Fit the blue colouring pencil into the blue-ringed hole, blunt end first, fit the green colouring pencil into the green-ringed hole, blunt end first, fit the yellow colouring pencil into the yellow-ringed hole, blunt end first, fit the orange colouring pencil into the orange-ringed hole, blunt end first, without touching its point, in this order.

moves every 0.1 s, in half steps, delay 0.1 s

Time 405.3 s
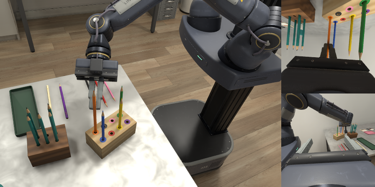C545 R506589464523507403403498477110e535521539 L487612347503549413600501504006e544550438

L501506502
L504506502
L507506502
hold
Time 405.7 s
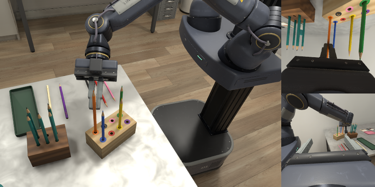C545 R506589464523507403403498477110e535521539 L487612347504549413600501505006e544551437

L506506498
L505506496
L503504495
L503506495
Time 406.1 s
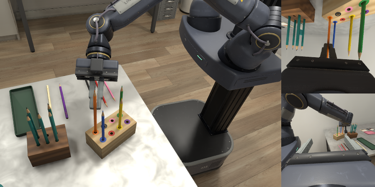C545 R506589464523507403403498477110e535521540 L487612347504549413600501505006e544550438

L503506495
L502506496
L500504497
L499506498
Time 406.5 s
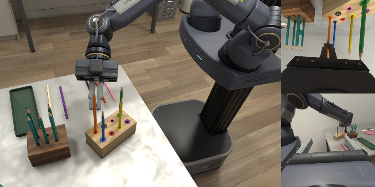C545 R506589464523507403403498477110e535521539 L487612347504549413600501505006e544550437

L498506501
L500506503
L501506504
L501506504
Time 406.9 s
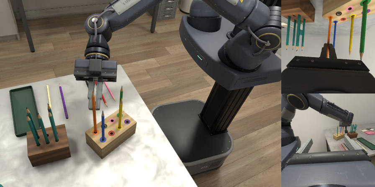C545 R506589464523507403403498477110e535521539 L487612347505549413600500505006e544551437

L501506504
L503506503
L504506502
L506506500
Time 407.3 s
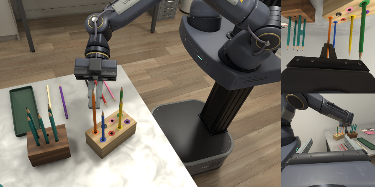C545 R506589464523507403403498477110e535521539 L487612348504549413600500505006e544551437

L507506499
hold
L507504496
L507506496
